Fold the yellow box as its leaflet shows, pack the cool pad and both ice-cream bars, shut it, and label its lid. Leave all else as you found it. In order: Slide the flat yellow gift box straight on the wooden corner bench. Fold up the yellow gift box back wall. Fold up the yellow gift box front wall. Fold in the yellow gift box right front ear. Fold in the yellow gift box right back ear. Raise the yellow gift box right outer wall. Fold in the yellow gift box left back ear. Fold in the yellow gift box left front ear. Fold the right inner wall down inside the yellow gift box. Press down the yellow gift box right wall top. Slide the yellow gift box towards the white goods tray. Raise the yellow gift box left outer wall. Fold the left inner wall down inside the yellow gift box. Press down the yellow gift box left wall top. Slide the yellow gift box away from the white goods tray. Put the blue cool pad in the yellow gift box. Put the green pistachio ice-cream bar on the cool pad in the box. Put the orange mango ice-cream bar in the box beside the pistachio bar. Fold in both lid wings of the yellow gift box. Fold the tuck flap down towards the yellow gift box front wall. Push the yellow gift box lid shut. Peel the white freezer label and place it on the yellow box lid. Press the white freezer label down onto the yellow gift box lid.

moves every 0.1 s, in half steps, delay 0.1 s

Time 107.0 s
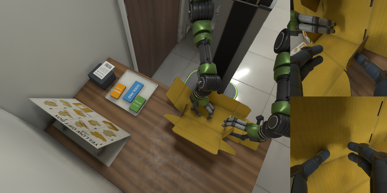C562 R554739344530587461580455461033t500475645i512525647m488525647e549656441 L575723322431561539549579462060t500540645i512463646m488463646e632658388

Rt500482503 L448516540512502511500t500498500
Rt500481503 L441524528510502510500
L440532514
L447532504
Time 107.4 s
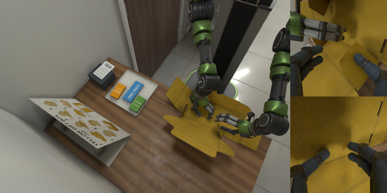C562 R554739344530587461580455461034t500474645i512525647m488525647e549656441 L566726328428555543544583466058t500538645i512463646m488463646e629657387

L464526500
L478516500t500501500
Rt500481503
L496502501t500502500
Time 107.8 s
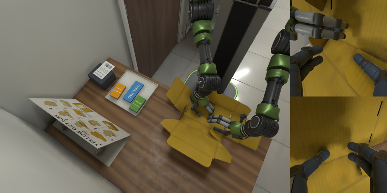C562 R554739344530587461580455461034t500474645i512525647m488525647e549656441 L561729328428555543543584466058t500538645i512463646m488463646e627656384

Rt500480503
hold
hold
L509492499
L525480498499500498500t500502501
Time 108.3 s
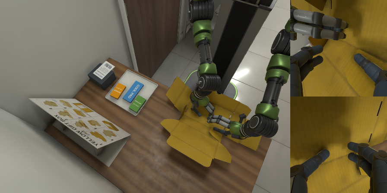C562 R554738344530587461580455461034t500474645i512525647m488525647e549656441 L561729328428555543543584466059t500538645i512463646m488463646e627656384

L544470490498500497500
L559466477497500495500
L567470464496498493500t500501500
L572480456497496492500
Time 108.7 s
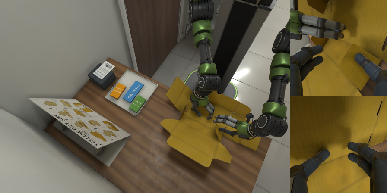C562 R554738344530587461580455461034t500474646i512525647m488525647e549656441 L570724325429557542545582465061t500540646i512463646m488463646e630657386

Rt500480502 L580490475496486491500t500499499
L592498508496474491500
L602502544494464492500
L608504567494458492500
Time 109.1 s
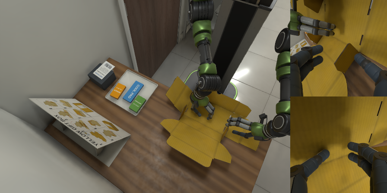C562 R554739344530587461580455461034t500474645i512525647m488525647e549656441 L585724323428561532553579469060t500539645i512463646m488463646e635659394

L609506578494454492500
L607512580494454492500
L595518576494458492500
Rt500480503 L577528571497464492500
